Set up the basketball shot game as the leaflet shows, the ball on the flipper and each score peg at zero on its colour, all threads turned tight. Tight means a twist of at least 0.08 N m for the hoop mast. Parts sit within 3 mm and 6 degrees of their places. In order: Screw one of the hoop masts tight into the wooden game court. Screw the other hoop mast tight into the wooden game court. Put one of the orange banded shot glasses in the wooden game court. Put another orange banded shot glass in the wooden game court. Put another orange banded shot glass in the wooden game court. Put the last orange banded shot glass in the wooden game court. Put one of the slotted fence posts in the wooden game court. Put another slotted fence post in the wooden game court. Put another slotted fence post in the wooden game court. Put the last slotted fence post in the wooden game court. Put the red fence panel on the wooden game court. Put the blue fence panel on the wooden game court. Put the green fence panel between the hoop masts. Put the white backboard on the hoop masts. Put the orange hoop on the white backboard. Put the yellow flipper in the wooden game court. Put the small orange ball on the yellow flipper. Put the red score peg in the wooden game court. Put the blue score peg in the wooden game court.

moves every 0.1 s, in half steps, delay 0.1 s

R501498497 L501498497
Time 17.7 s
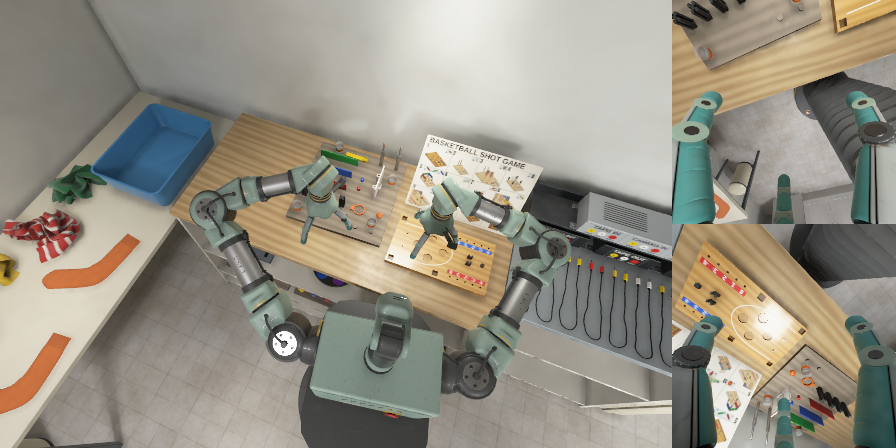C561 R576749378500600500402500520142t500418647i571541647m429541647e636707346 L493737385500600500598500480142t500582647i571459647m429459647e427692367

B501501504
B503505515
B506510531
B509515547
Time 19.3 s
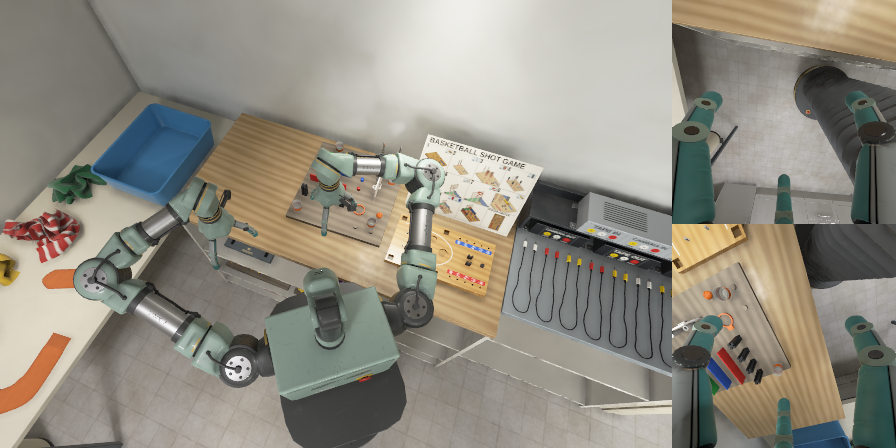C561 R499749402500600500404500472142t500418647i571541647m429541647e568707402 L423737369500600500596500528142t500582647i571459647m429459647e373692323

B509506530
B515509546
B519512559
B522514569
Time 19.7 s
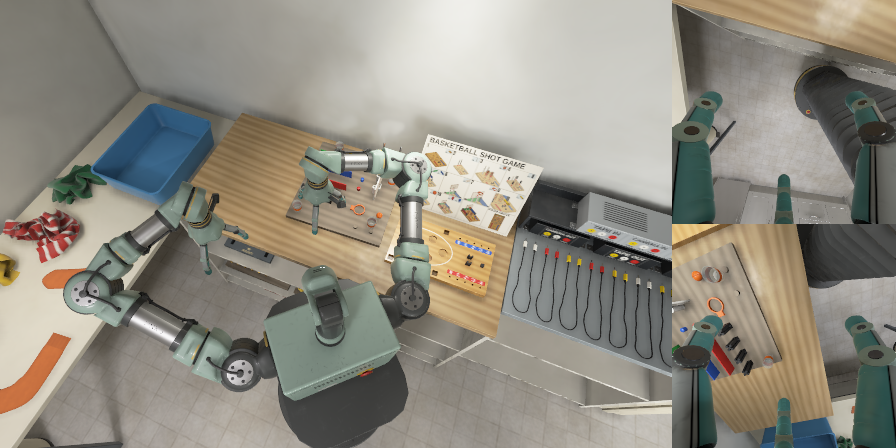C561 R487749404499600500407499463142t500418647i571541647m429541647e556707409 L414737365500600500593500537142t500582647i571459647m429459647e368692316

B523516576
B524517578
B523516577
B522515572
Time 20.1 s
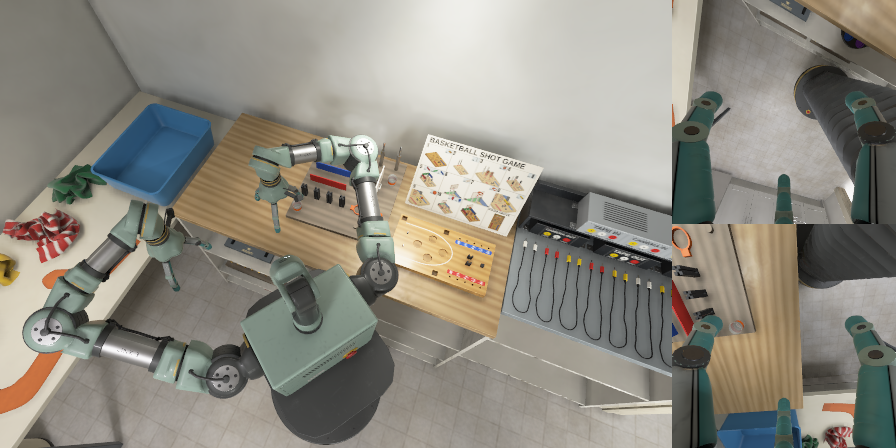C561 R452750405500600499417500445142t500418647i571541647m429541647e522707424 L389737352500600500583500556142t500582647i571459647m429459647e357692294

B519513564
B516511552
B512507537
B507504521
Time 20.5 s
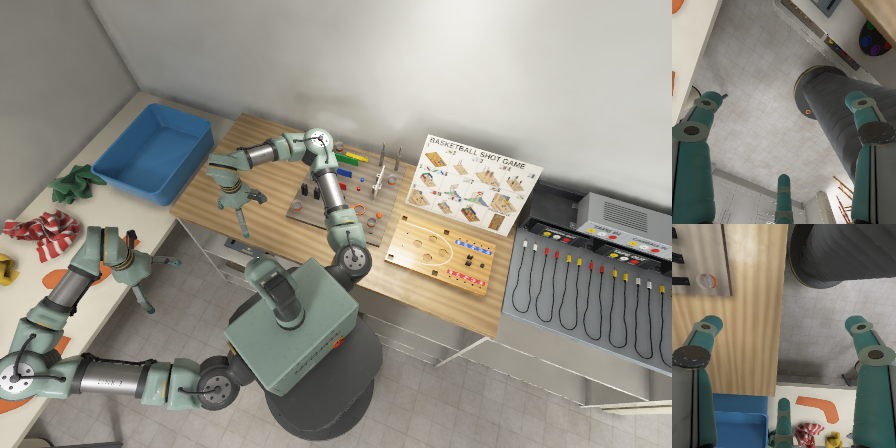C561 R426749400501600500427500431142t500418647i571541647m429541647e490707431 L373737337500600500573500569142t500582647i571459647m429459647e351692274

hold
hold
hold
hold
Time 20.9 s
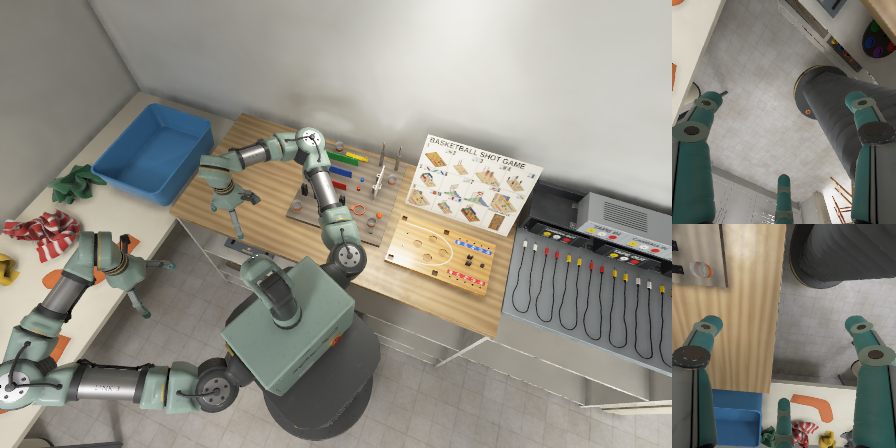C561 R424749399500600500429500430142t500418647i571541647m429541647e484707432 L372737335500600500571500570142t500582647i571459647m429459647e350692270

hold
hold
hold
hold
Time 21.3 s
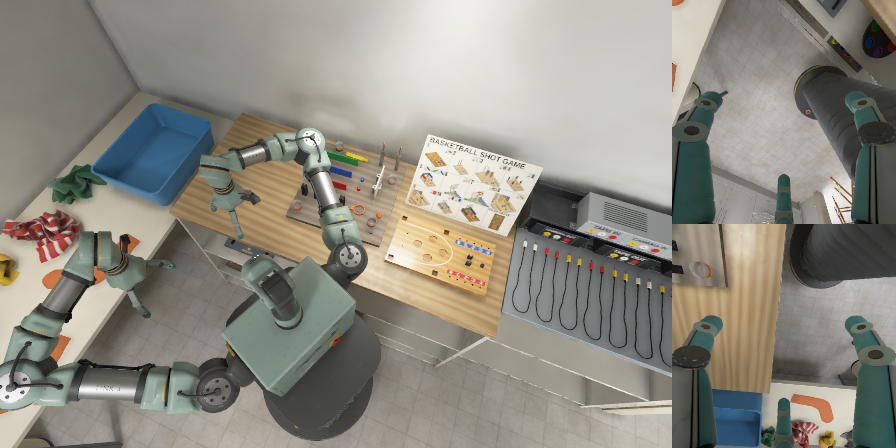C561 R423749400500600500429500430142t500418647i571541647m429541647e484707432 L372737335500600500571500570142t500582647i571459647m429459647e350692270

hold
R511490503500498500500t500504500i497498500m503498500
R516486510500492500500t500512500i490494500m510494500
R535488525500482500500i490494500m510494500
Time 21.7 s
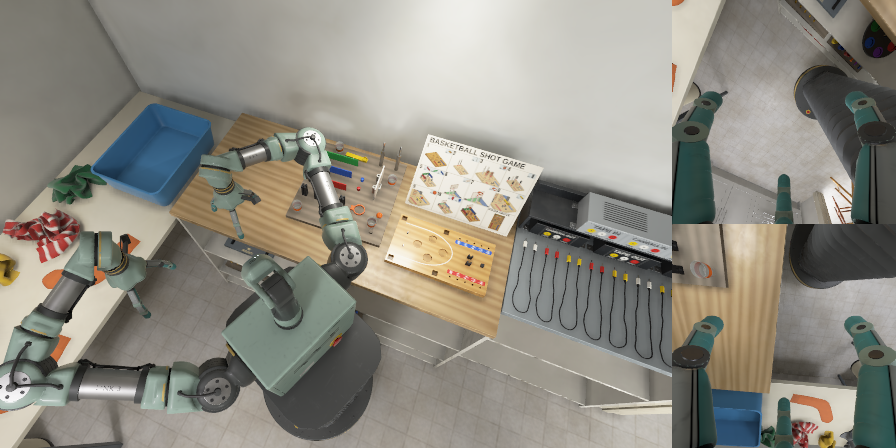C561 R424749400500600500429500429142t500420647i569540647m431540647e484707432 L372737335500600500571500570142t500582647i571459647m429459647e350692270

R556498539500470500500t500510500i491495500m509495500
R574506552500462500500t500507499i491495499m509495499
R581508557500458500500t500506500i491495500m509495500 L504498500
R586510562500456500500t500505500i491495500m509495500
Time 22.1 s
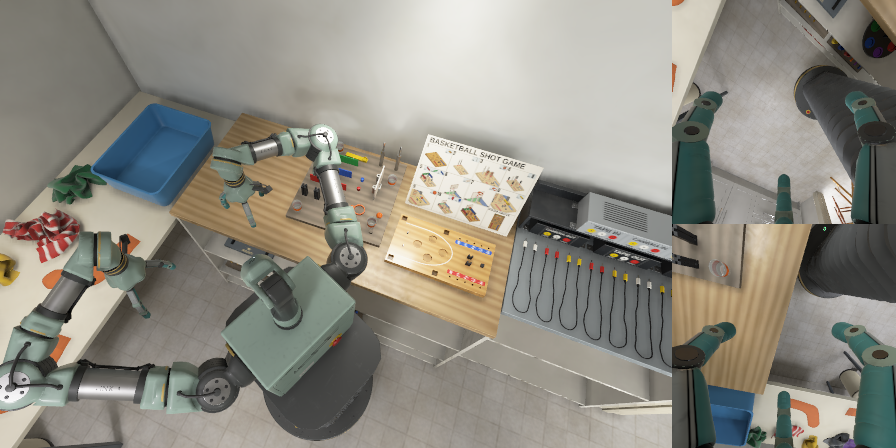C561 R433749407500600500442500418115t500434647i556533647m444533647e493706434 L372737335500600500571500570142t500582647i571459647m429459647e350692270

R588510562500454500500t500506500i490494500m510494500
R589510564500452500500t500507500i490494500m510494500
R589510564500450500500t500508500i490494500m510494500
R589510564500450500500t500508500i490494500m510494500
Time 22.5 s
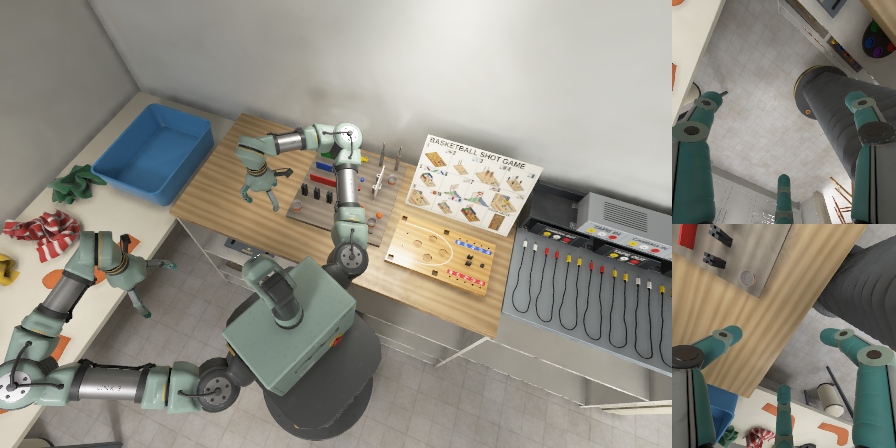C561 R447751418500600500467500406093t500441647i545526647m455526647e511706436 L372737335500600500571500570142t500582647i571459647m429459647e350692270

R592510565500452500500t500508500i490494500m510494500
R592510565500452500500t500508500i490494500m510494500
R592510565502452499500t500508500i489494500m511494500
R589510564502450499500t500511500i489494500m511494500
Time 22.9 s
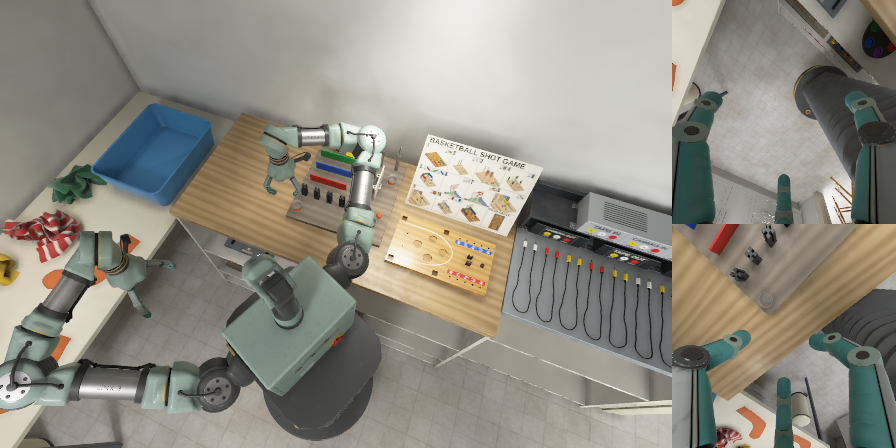C561 R464753431500600499498499400066t500452647i532519647m468519647e533708434 L372737335500600500571500570142t500582647i571459647m429459647e350692270

R589510564502450499500t500512500i489494500m511494500
R589510564500450500500t500512500i490494500m510494500
R589510564500450500500t500512500i495497500m505497500
R589510564500452500500t500512500i496498500m504498500
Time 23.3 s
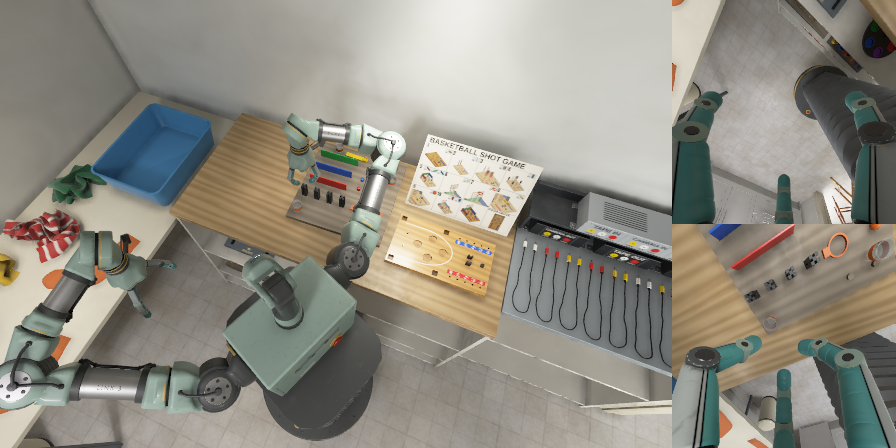C561 R477755441500600499523499403041t500464647i522513647m478513647e544710431 L372737335500600500571500570142t500582647i571459647m429459647e350692270

R589510564502450499500t500509500
R589510564502450499500t500507497i488493495m512493495
R588510562502450499500t500503500i499499500m501499500
R590510562502452499500t500506498i493496497m507496497
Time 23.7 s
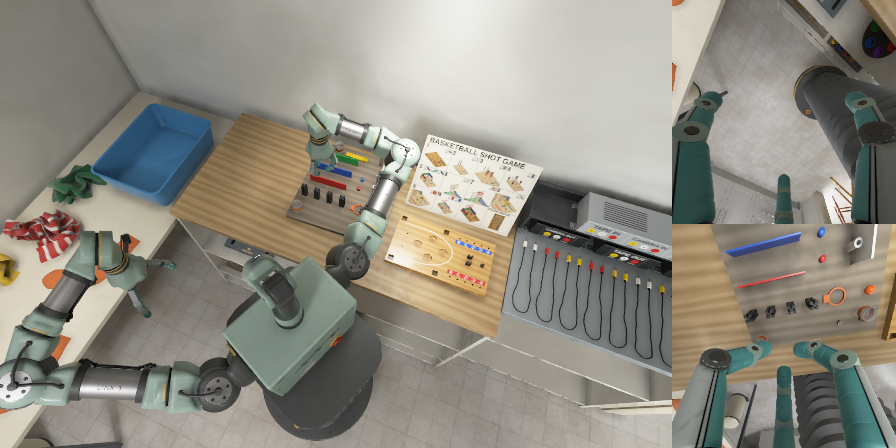C561 R492758453500600499550499413024t500476645i515509645m485509645e555713427 L372737335500600500571500570142t500582647i571459647m429459647e350692270

R590508562502450499500t500512496i488493493m512493493
R589508564502450499500t500499500i502501500m498501500
R589508564500450500500t500497502i507504503m493504503
R589510564500450500500
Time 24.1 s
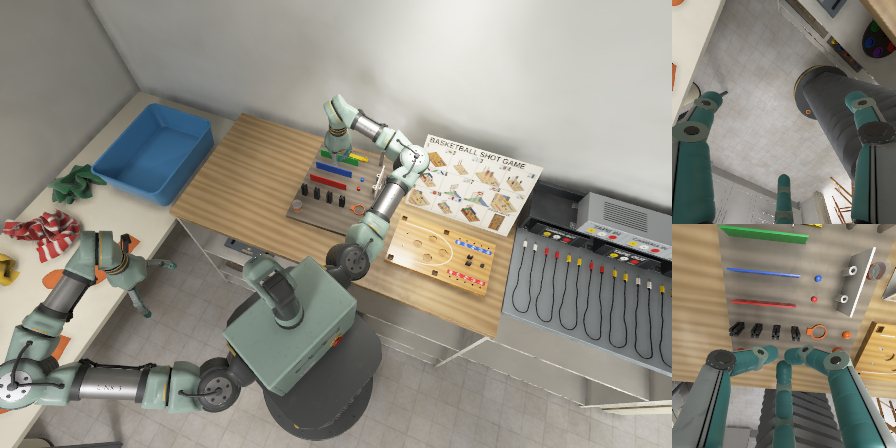C561 R507760464500600499573500431012t500482644i510506642m490506642e561717423 L372737335500600500571500570142t500582647i571459647m429459647e350692270

R588510562502450499500
R588510562502450499500
R588508562502450499500
R588508562502450499500
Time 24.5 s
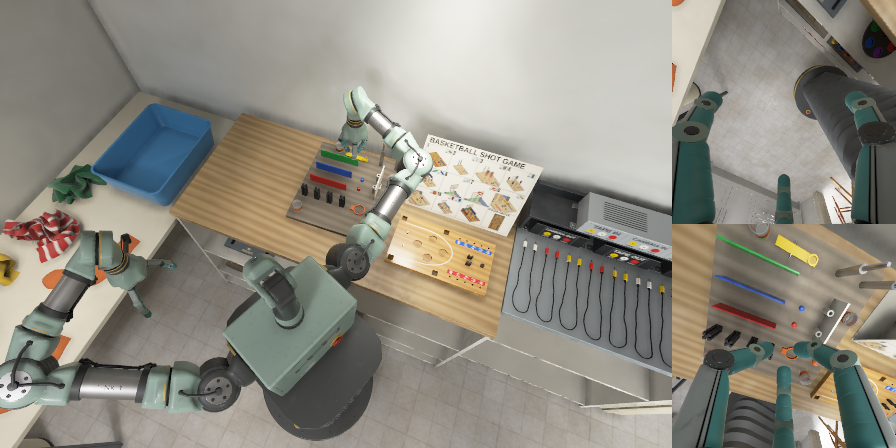C561 R524762477500600499591500458028t500478647i519511647m481511647e564718422 L372737335500600500571500570142t500582647i571459647m429459647e350692270

R588508562502450499500
R588510562502450499500
R588508562502450499500
R588508562502452499500
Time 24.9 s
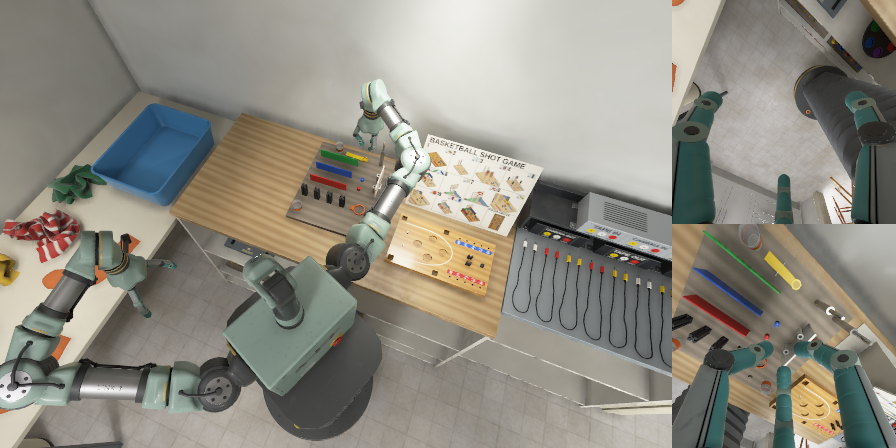C561 R537764487500600499598500482028t500478647i519511647m481511647e563718423 L372737335500600500571500570142t500582647i571459647m429459647e350692270

R586508562502452499500
R574516552502458499500
R559522540502466499500
R536530522
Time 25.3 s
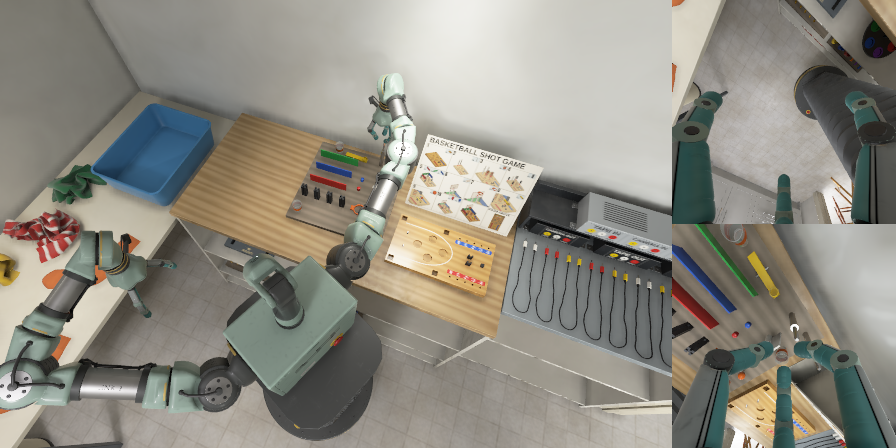C561 R552768499499600499599501511028t500478647i519511647m481511647e551715429 L372737335500600500571500570142t500582647i571459647m429459647e350692270

R518532509
R504524500
R502514495
hold
